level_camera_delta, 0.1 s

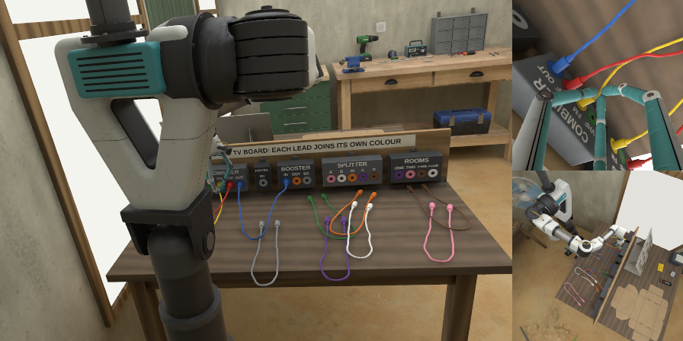R -191 551 1155, 2 99 13, -93 6 -37, 6, tips 0 -6 198, 10 8 199, -3 9 199. Base. Camera 616, -5 40 92, 99 11 0

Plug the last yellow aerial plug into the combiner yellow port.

R500500500500500500494t500506497i488491494m508490494 B500500500
